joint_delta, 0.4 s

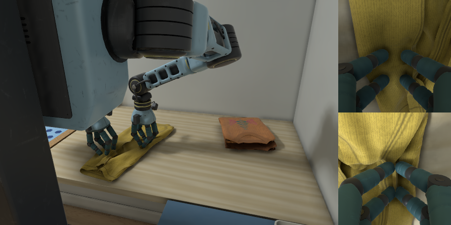R joints 78 20 -112 93 -104 65 -1, 414 -45 23, 0 0 -100, -19 -98 0, 0, tips 18 -7 132, 19 9 132, -19 6 132, -19 -4 132. L joints 75 40 -115 117 -115 50 -14, 328 66 23, -3 -27 -96, -13 -95 27, 14, tips 18 15 131, 19 -15 131, -19 -15 131, -19 15 131. Torso joints 756. Base. Camera -328 -364 465, 89 27 -38, 28 -96 -2

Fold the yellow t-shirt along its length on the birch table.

R517502512516513518505500t500532477i500455462m500458463r500542462 L500500500499500500500501t500500500i500500501m500501501r500500500 B500500500
